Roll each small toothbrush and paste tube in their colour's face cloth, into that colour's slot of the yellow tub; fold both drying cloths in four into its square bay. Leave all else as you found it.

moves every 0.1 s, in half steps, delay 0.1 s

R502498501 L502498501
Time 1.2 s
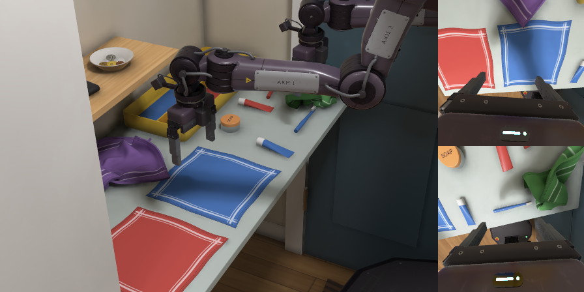C534 R558721652500600500562500579110e647663634 L482713565500600500562500579110e571661547

R506498502 L506498502 B501501500
R513500504 L512498508 B502504501
R522500509 L517498512 B504507502
R524500511500502500500 L519498512500502500500 B505509503
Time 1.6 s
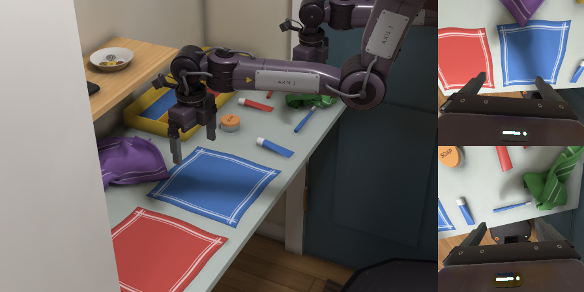C534 R559721652500600500562500579110e648663633 L482713566500600500562500579110e571662546

R524498511 L521500515 B506509504
R522498509 L519500514 B505508503
R519498508 L515498511 B504506502
R513500506 L513496506 B502504501
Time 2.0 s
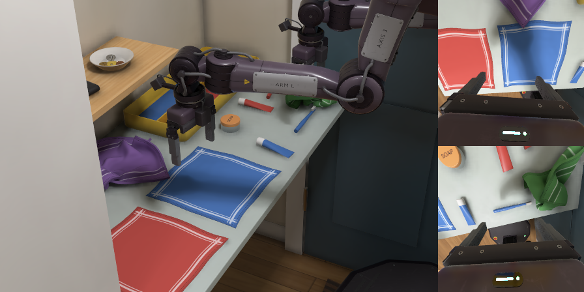C534 R558721652500600500562500579110e647664631 L482713566500600500562500579110e570662544

hold
hold
L502498501
hold
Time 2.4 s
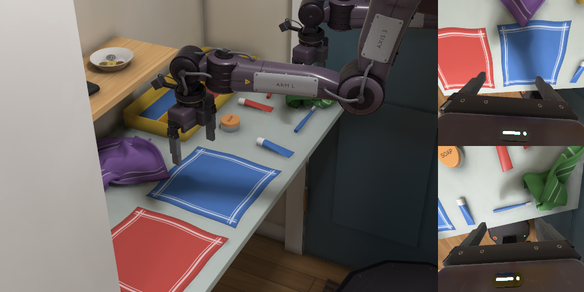C534 R558721652500600500562500579110e647664631 L482713566500600500562500579110e570663544

hold
hold
hold
R513498500500500500460 L515498500500508500460
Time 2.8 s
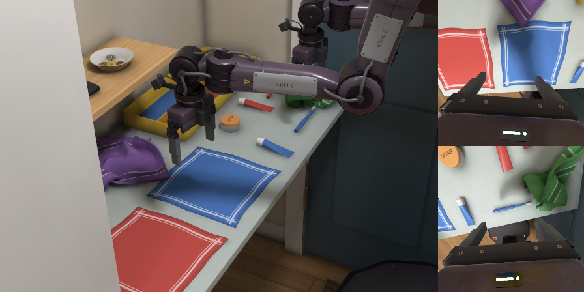C534 R558721652500600500562500579110e647664631 L482713566500600500562500579110e570662544

R523500501500500500460 L529500503500518500460
R533500502500500500460 L541500504500526500460
R539500502 L546500506500532500500
R542502500500500500464 L547502504500534500500
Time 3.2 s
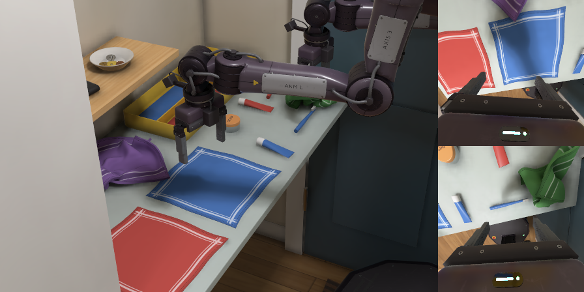C534 R564721652500600500562500579082e652664629 L489714566500600500575500566095e577664543

R540502500 L547504504500534500460
R537500501 L547504504500534500460
R539500502 L547502504500534500500
R540502500 L549502505500534500500
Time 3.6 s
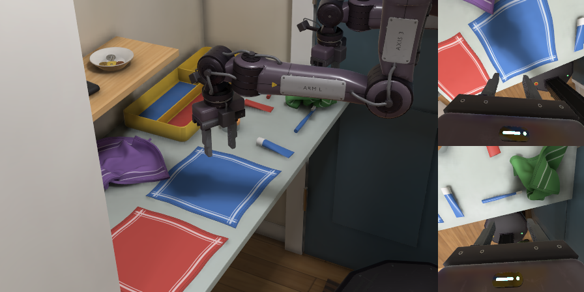C534 R573721652500600500562500579060e660664627 L499715567500600500590500544040e586664542

R540502500 L549502505500534500500
R540500500 L547502504500534500500
R540500500 L545502503500534500500
R539502502 L547502504500534500500
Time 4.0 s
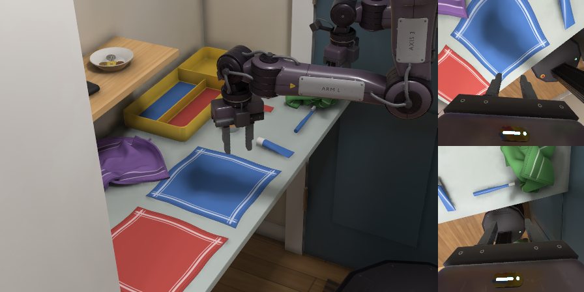C534 R581722652500600500562500579060e667663624 L510715568500600500598500518040e595664540

R539502502 L547502504500534500500
R540500500 L547504504500534500500
R540500500499498502500 L547504504501534498500
R538502499 L547502504501534498500
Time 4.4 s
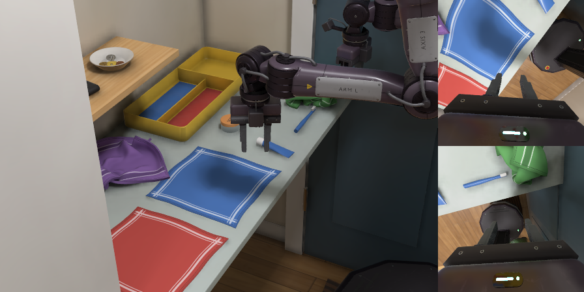C534 R590722653500600500561500579060e674661621 L520716569500600500600500492040e603662537

R538502499 L547502504500534500500
R540502500 L547504504500534500500
R540500500 L547504504500532500500
R538500499 L547502502500532500500
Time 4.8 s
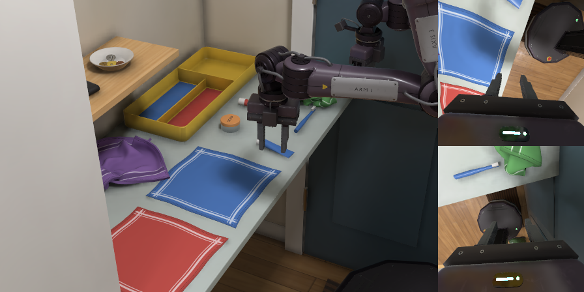C534 R598723653500600500561501579060e681658616 L530717570500600499594500466040e609660533

R535500500 L546502501502534501500
R535502500 L541502502502532501500
R532502499 L539504504501528498500
R525500499 L530502503501520498500
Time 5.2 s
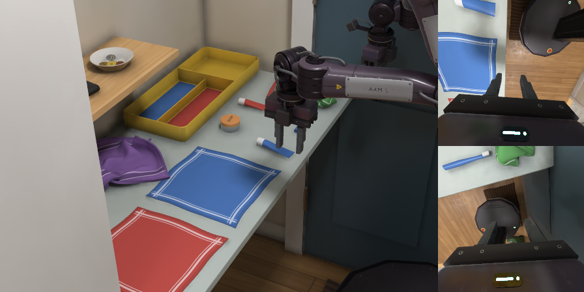C534 R606723653500600500561501579060e685655612 L539718571500600500583500445040e614657527

R517498499 L520500502500514500500
R511500499 L511500499500508500500
L504500499
hold
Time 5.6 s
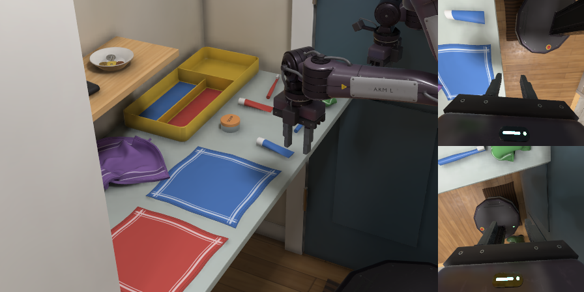C534 R608723653500600500561501579060e687654611 L542718571500600500579500439040e615656525

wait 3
R503498499
L501498496
hold
hold
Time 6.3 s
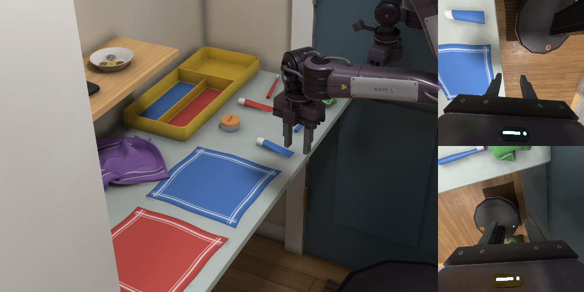C534 R608723653500600500561501579060e687654611 L542718571500600500579500439040e616656526

hold
B502502501
B506510504
L500500500 B512520507
B519531511
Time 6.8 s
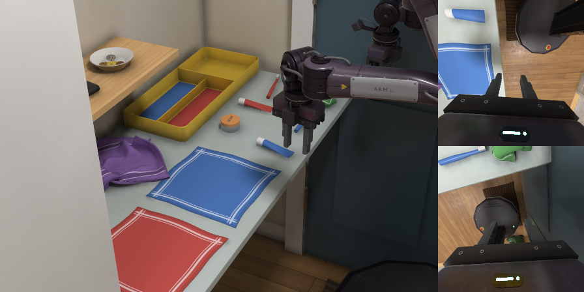C534 R605723652499600499560501580060e682654609 L540717570499600500580500440040e611656523

B525540515
B529547517
B531550519
B532553520
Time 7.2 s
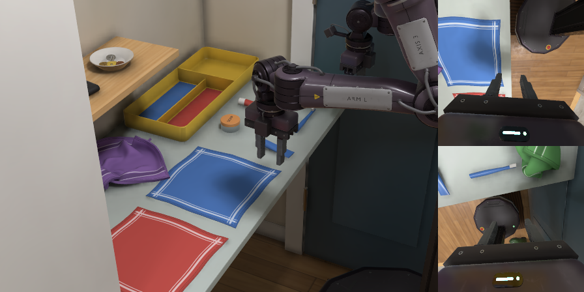C534 R580723642500600500556501583060e658654604 L519718557500600500583500444040e592656514

B532553520
B531551519
B528546517
B524540515
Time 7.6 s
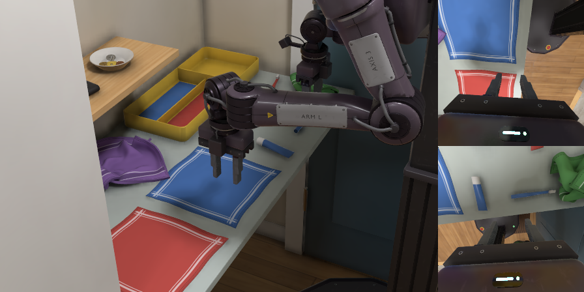C534 R551723629500600500551500586060e632654595 L495718540500600500586500449040e571656502

B519532512
B514522508
B508511504
hold
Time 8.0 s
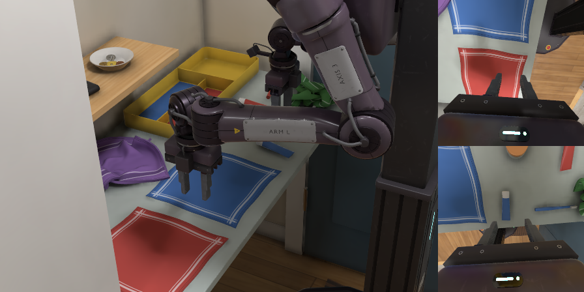C534 R535723620500600500549500587060e620654590 L482718530500600501587500452040e562656495

hold
hold
hold
hold
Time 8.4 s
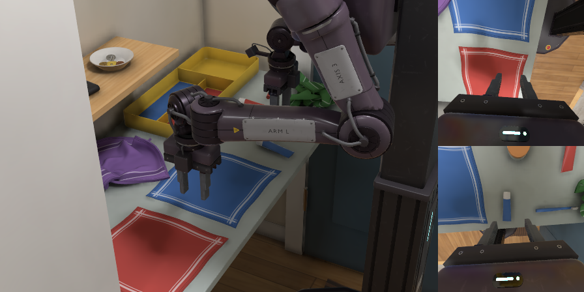C534 R536723621499600499549501587060e620654591 L483718531500600500588500452040e562656496

hold
hold
hold
hold
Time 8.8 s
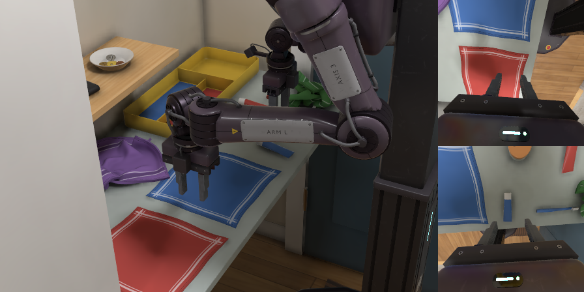C534 R535723621500600500549500587060e620654591 L482718530500600500588500452040e562656496

R498516499500502500495
R492534498500506500500
R488546498500508500500
R486554498500510500500
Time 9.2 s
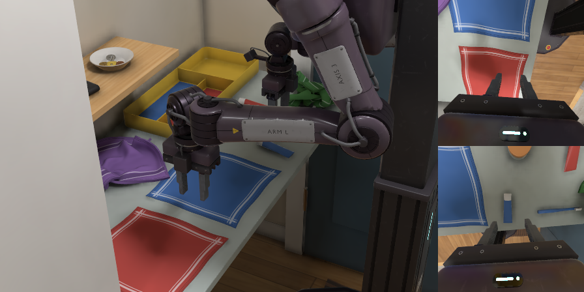C534 R534728621500600499551501586055e618655593 L482718530500600500588500452040e562656496

R486560498502510501500
R490560499502508501500
R494556498
R496550499499502502500
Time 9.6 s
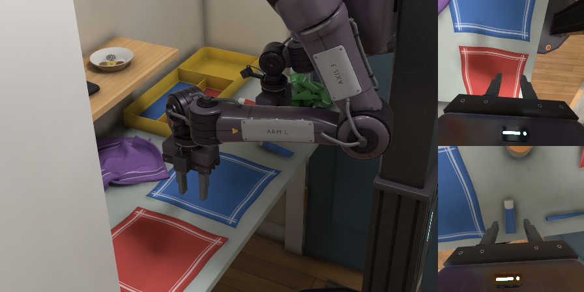C534 R531742621500600500556500583055e613658596 L482718531500600500588500452040e562656496

R501538498
R501526498
R501514498
hold
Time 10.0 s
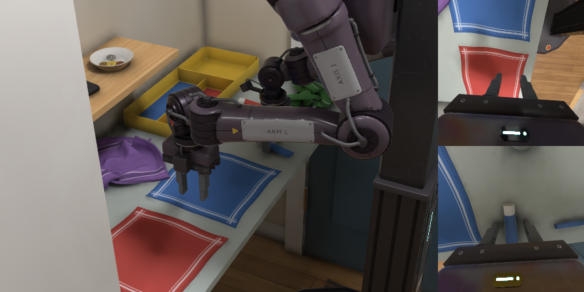C534 R531750620500600500557500582055e611659596 L482718530500600500588500452040e562656496

hold
R503498499500500500496
hold
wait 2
R502500501500500500496
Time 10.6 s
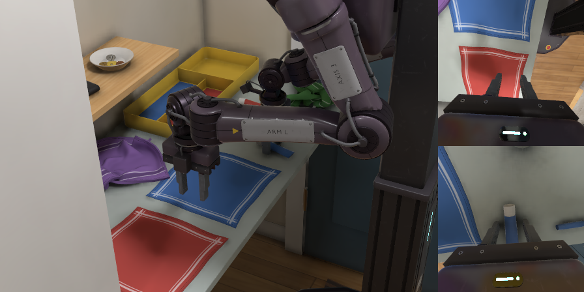C534 R531750620500600500557500582051e611659596 L482718530500600500588500452040e562656496

hold
R500498500500500500496
R501498498
R501498498500502500496
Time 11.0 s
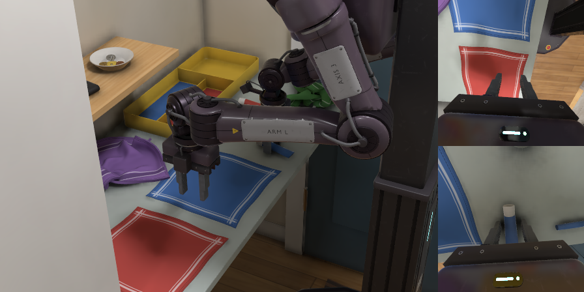C534 R531750621500600500557500582043e611659596 L482718530500600500588500452040e562656496

hold
R502500501500500500496
hold
R501500498502500501496
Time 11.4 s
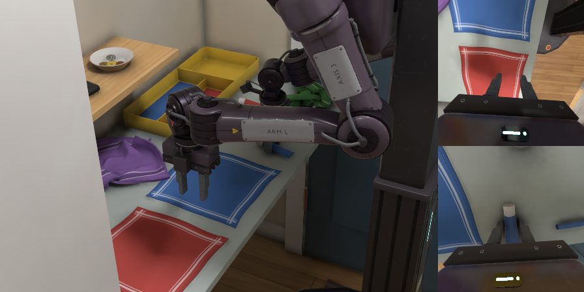C534 R531750621500600500557500582035e611659596 L482718530500600500588500452040e562656496

R501498498
R502498501500500500496
hold
R501500498500500500496
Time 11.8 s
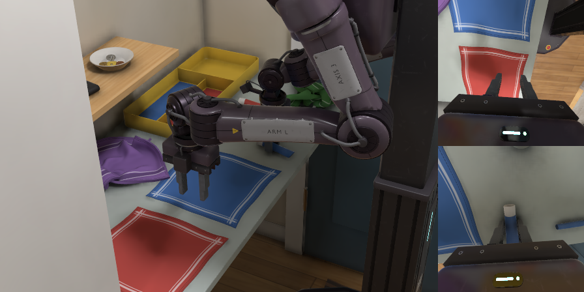C534 R531750621500600500558500582028e611659597 L482718530500600500588500452040e562656496

hold
hold
hold
R499480497500490500500
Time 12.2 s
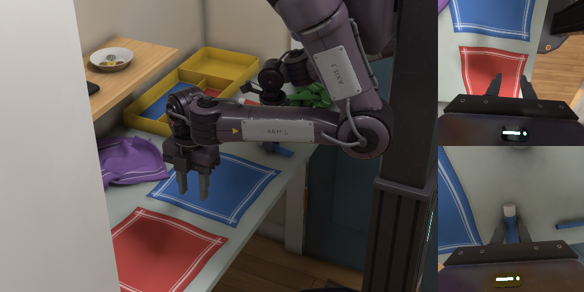C534 R531750621500600500558500582027e611659597 L482718530500600500588500452040e562656496

R496460492500480500500
R491454487500472500500
R487456481500468500500
R480468475500466500500
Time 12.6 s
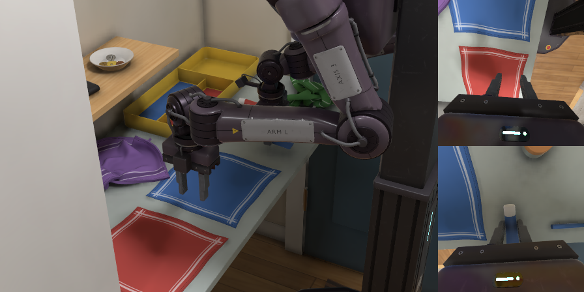C534 R529740618500600500540500592027e613658599 L482718530500600500588500452040e562656496

R477482474500466500500
R476490470498464499500
R476496468498464499500
R476498468499466502500
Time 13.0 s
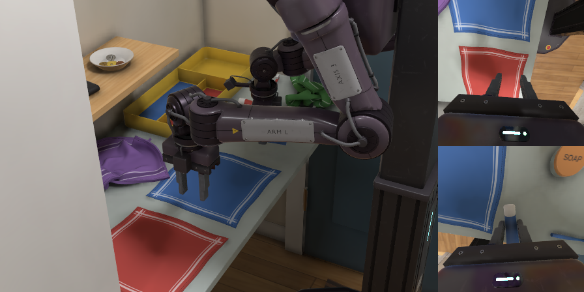C534 R523738611500600500514500599027e610660603 L482718530500600500588500452040e562656496

R476498468499466502500
R475498467500464500500
R475500467500466500500
R475500467500466500500
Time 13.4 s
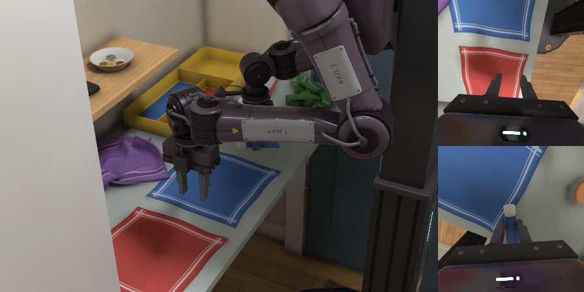C534 R518738604500600500487500599027e605661607 L482718530500600500588500452040e562656496

R475498467500466500500
R476498468500466500500
R476498468499464502500
R477498466499464502500
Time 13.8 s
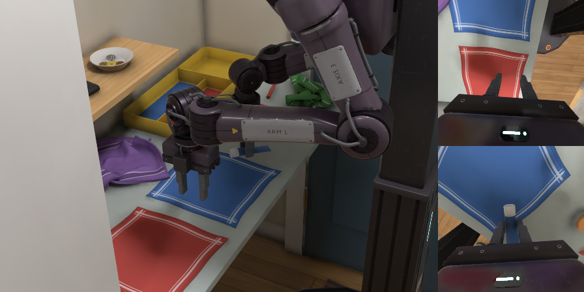C534 R512738597500600500461500592027e599663610 L482718530500600500588500452040e562656496

R475498465500466500500
R475498467500466500500
R475498467498466499500
R476500468498466499500
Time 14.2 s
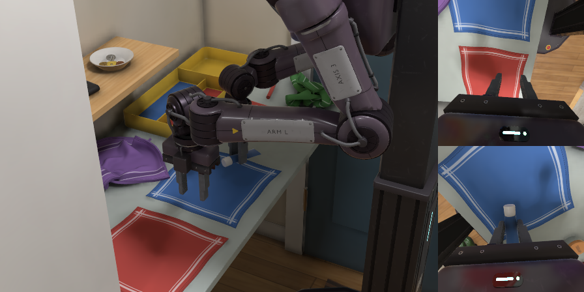C534 R506738590500600500438500578027e591664610 L482718530500600500588500452040e562656496

R476500468500466500500
R476502470500466500500
R478508470500466500500
R481526473499470502500
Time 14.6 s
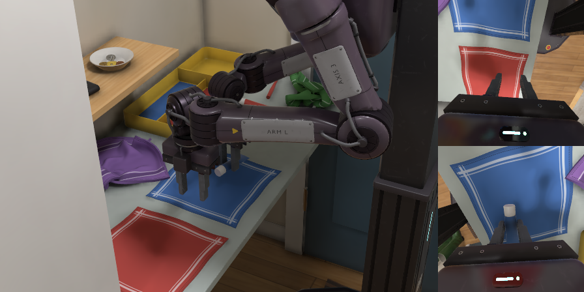C534 R501739583501600500419500559027e582664610 L482718530500600500588500452040e562656496

R487542481499476502500
R494542492500486500500
R501534498500494500500
R502518501
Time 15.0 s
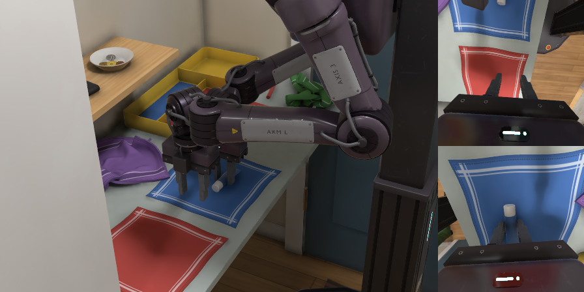C534 R498748580501600500413500549027e576663612 L482718530500600500588500452040e562656496

hold
hold
hold
R503500499500500500513
hold
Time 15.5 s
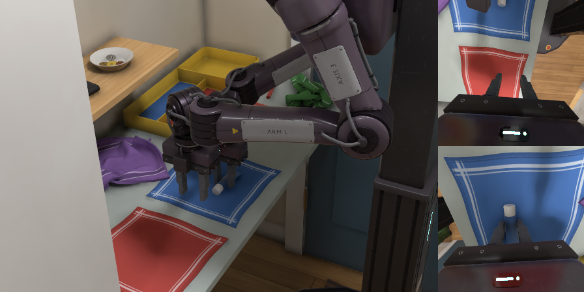C534 R499749580500600500413500549027e576663612 L482718530500600500588500452040e562656496

hold
hold
hold
hold
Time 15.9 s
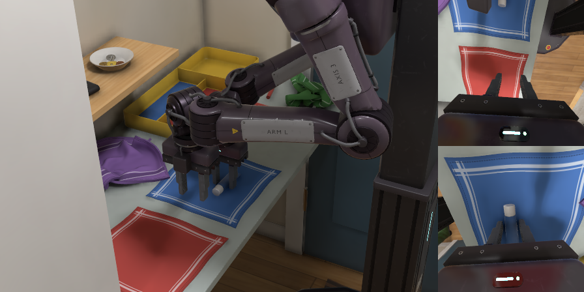C534 R499749580500600500413500549040e576663612 L482718530500600500588500452040e562656496

hold
hold
R503474503
R506450506
R519440520
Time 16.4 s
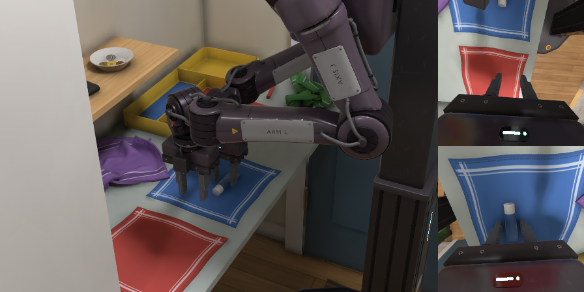C534 R499743581500600500413500549040e578663612 L482718530500600500588500452040e562656496

R534440538
R552462556
R562486565500500500500
R566496571
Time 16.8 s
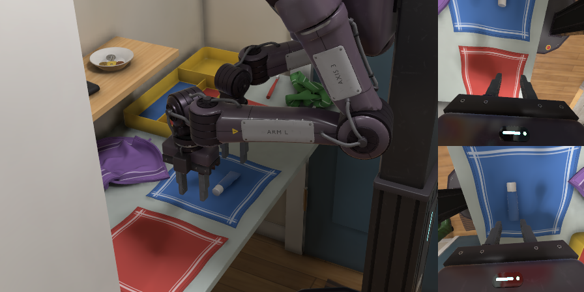C534 R509735592500600500413500549040e592663612 L482718530500600500588500452040e562656496

R566496573
R566498571
R565498568
R565496568
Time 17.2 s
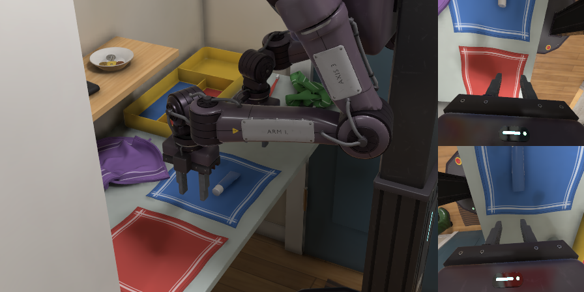C534 R523734608500600500413500549040e607660613 L482718530500600500588500452040e562656496

R564496570
R562496569
R564496570
R565498568
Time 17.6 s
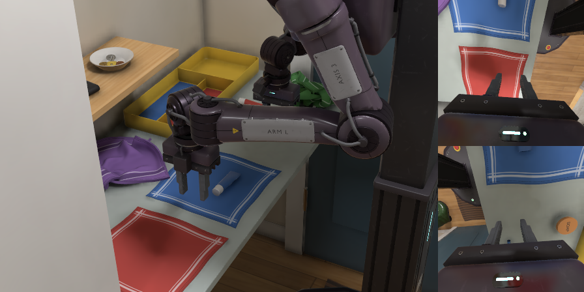C534 R537733623500600500413500549040e617656611 L482718530500600500588500452040e562656496

R563500568
R554510563
R544522553
R529526540
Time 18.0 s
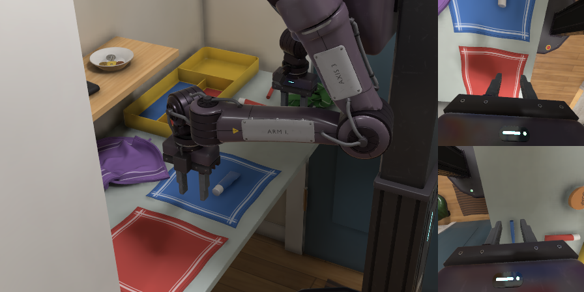C534 R549736637500600500413500549040e623652615 L482718531500600500588500452040e562656496

R517524526
R509512511
R504502501
hold
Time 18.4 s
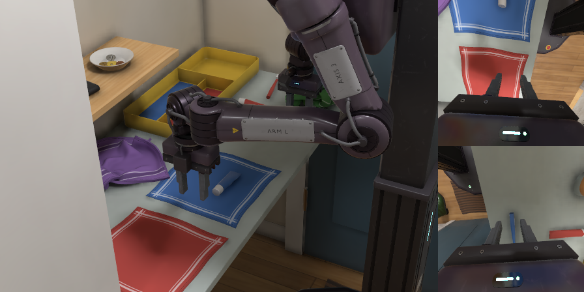C534 R551739641500600500413500549040e624651618 L482718531500600500588500452040e562656496

hold
hold
R501514498
R500528500
R499536502
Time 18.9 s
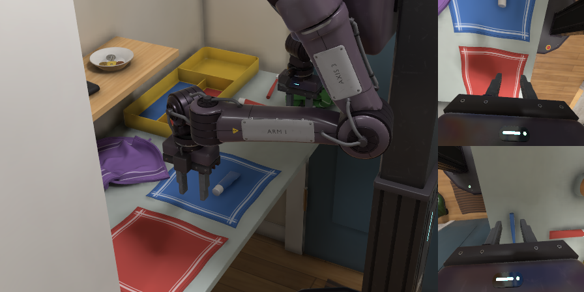C534 R551742641500600500413500549040e624651619 L482718531500600500588500452040e562656496

R497538501
R500532500
R501522498
R500510500
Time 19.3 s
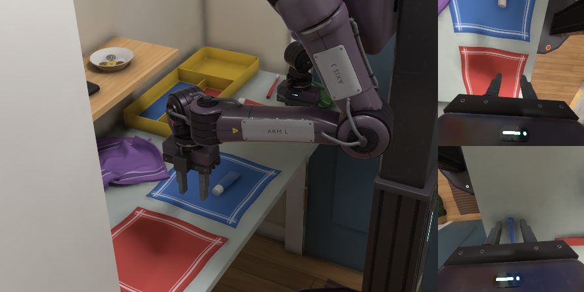C534 R551749642500600500413500549040e622651622 L482718531500600500588500452040e562656496

hold
R501498498
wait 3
R499498497
hold
hold
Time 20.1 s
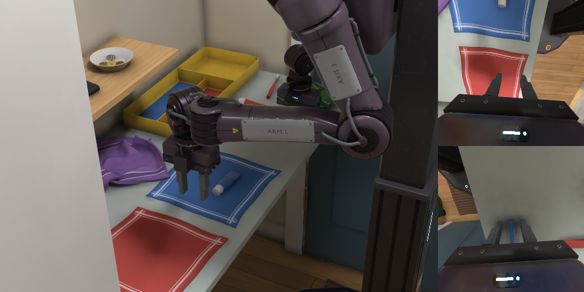C534 R550750642500600500413500549040e622651622 L482718531500600500588500452040e562656496

hold
R501498498500500500495
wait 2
R501500498500500500495
hold
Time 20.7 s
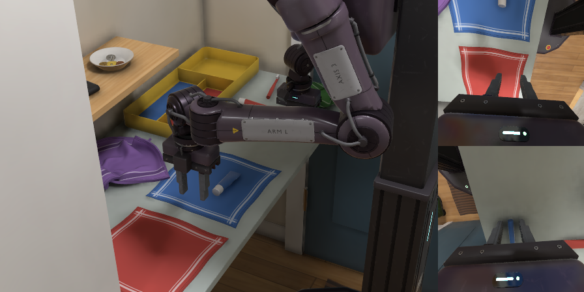C534 R550750642500600500413500549030e622652622 L482718531500600500588500452040e562656496

R501498498500500500495
hold
R501498498500500500495
hold
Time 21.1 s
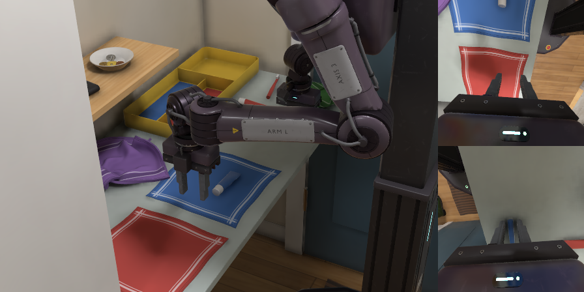C534 R550750641500600500413500549020e622652622 L482718531500600500588500452040e562656496

R503500499500500500495
hold
R501498498502500501495
hold
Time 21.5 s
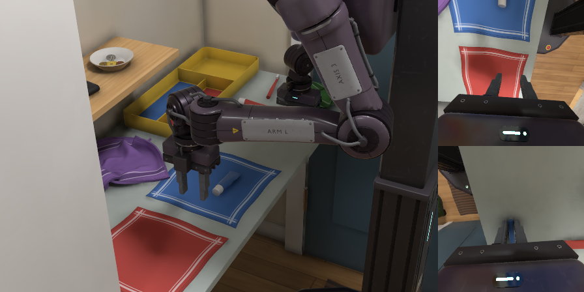C534 R550750641500600500413500549013e622651622 L482718531500600500588500452040e562656496

R501500498500500500500
hold
R500498500500500500496
hold
hold
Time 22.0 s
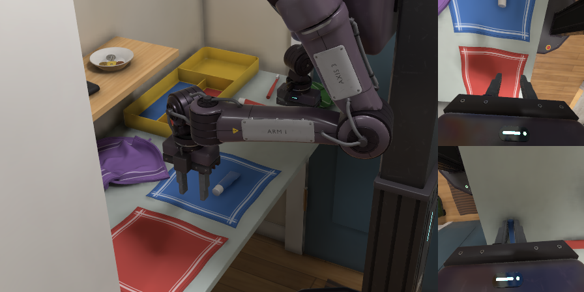C534 R550750642500600500413500549013e622652622 L482718531500600500588500452040e562656496

hold
R499474496
R497450491
R484444472e500508466
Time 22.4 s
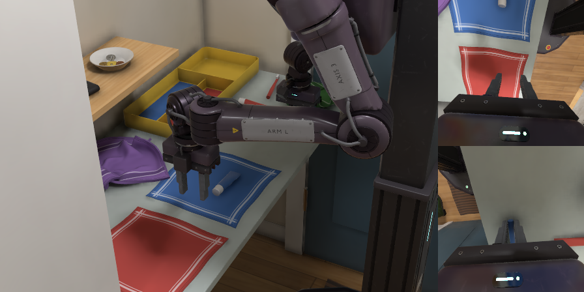C534 R550745641500600500413500549013e623651620 L482718531500600500588500452040e562656496

R467450450
R455468434
R448488425
R446498423
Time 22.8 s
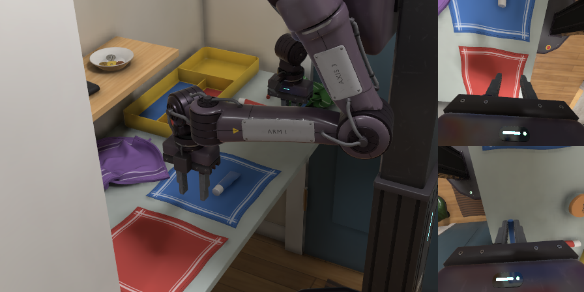C534 R540738628500600500413500549013e619655614 L482718530500600500588500452040e562656496

R446498423
R449498421
R449498421
R448498423
